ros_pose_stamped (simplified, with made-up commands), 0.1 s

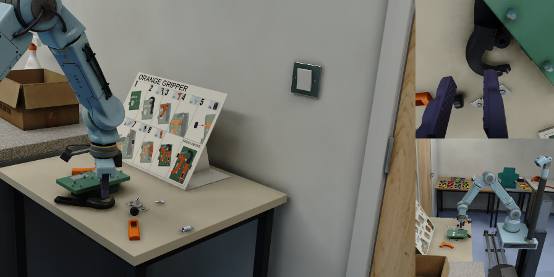R 527 52 53, 1 0 -100, 51 86 0, 31. Base. Camera -157 -942 544, 70 66 -28, 70 -71 6
pose: {position: {x: 0.5271, y: 0.0520, z: 0.0529}, orientation: {x: 0.262, y: 0.965, z: 0.001, w: 0.003}}
gripper: {position: 0.0306}
base: {forward: 0.0000, left: 0.0000, turn_left: 0.000}

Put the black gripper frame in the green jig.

pose: {position: {x: 0.5302, y: 0.0509, z: 0.0328}, orientation: {x: 0.262, y: 0.965, z: 0.001, w: 0.003}}
base: {forward: 0.0000, left: -0.0002, turn_left: 0.000}
